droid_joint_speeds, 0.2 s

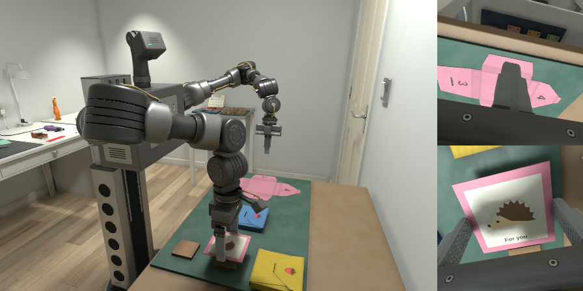R joints 112 43 -121 109 -70 10 -27, 498 -330 69, 0 0 -100, 0 -100 0, 99. L joints 116 46 -120 113 -60 19 67, 489 273 109, -1 -25 -97, 100 -1 0, 0. Torso joints 644. Base. Camera 673 -869 521, -33 89 -32, 94 34 -1

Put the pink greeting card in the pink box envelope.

[-0.09, -0.35, 0.19, 0.09, 0.00, 0.00, 0.47, 0.13, 0.00, 0.00, 0.00, 0.00, 0.00, 0.00, 0.01, 1.00, 0.000, 0.000, 0.000, 0.00]
